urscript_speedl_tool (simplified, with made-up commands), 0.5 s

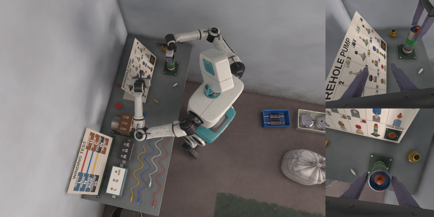R -14 1728 906, 0 100 0, 15 0 99, 72. L -212 1679 738, 2 78 63, 100 0 -4, 70. Base. Camera 1912, -4 96 28, 100 4 0

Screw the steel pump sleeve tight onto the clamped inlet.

right: speedl(in_tool([-0.001, 0.001, 0.001, 0.01, 0.01, -1.98]), a=5)
right: rq_move(111)
left: speedl(in_tool([0.000, 0.000, 0.000, 0.00, 0.00, 0.00]), a=5)
left: rq_move(116)
set_base([0.000, 0.000, 0.000])
